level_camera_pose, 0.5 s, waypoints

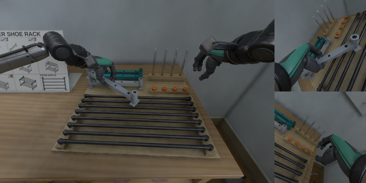R 231 224 364, 0 97 26, 0 -26 97, 30, tips 15 24 124, 24 69 125, 7 69 125, -10 40 66, -22 39 60. L -120 287 396, 7 99 10, -58 12 -80, 18, tips 15 -29 124, 23 -62 126, 6 -62 125, -10 -42 56, -22 -42 51. Base. Head 0 27. Camera 403, 0 66 76, 100 0 0
R558556341500597526500474597030t500500500i500500500m500500500r500500500l500500500 L470572349507599510442512420018t500500500i500500500m500500500r500500500l500500500 B500500500 E500500

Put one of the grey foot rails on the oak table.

L470570339511599504406512467003t501490497i499506498m500504499l501500500
